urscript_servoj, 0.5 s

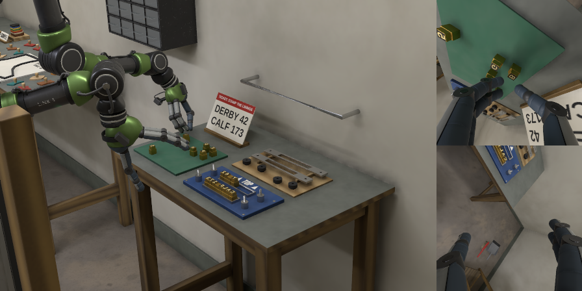R joints 2 -31 134 0 -102 0, 361 -230 229, 67 -2 -74, 74 -2 67, 126, tips 0 -75 146, 12 74 147, -12 74 147. L joints 39 1 79 18 -49 -161, 463 407 55, 22 -45 -86, 59 77 -25, 18, tips 0 18 145, 12 -17 146, -12 -17 146. Torso joints 825. Base. Camera 348 -1615 888, 10 91 -41, 99 -13 -4
servoj([0.0377, -0.5345, 2.3470, 0.0000, -1.7737, -0.0065]) # right
rq_move(0) # right
set_thumb([0.000, -0.075, 0.146]) # right
set_index([0.012, 0.074, 0.147]) # right
set_middle([-0.012, 0.074, 0.147]) # right
servoj([0.6745, 0.0109, 1.3805, 0.3096, -0.8475, -2.8181]) # left
rq_move(219) # left
set_thumb([0.000, 0.018, 0.145]) # left
set_index([0.012, -0.017, 0.146]) # left
set_middle([-0.012, -0.017, 0.146]) # left
set_torso([0.825])
set_base([0.000, 0.000, 0.0000])

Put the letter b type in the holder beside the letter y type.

servoj([0.6701, 0.0327, 1.2966, 0.3248, -0.7872, -2.8390]) # left
rq_move(229) # left
set_thumb([0.000, 0.014, 0.145]) # left
set_index([0.012, -0.013, 0.146]) # left
set_middle([-0.012, -0.013, 0.146]) # left
set_base([0.000, 0.000, -0.0001])
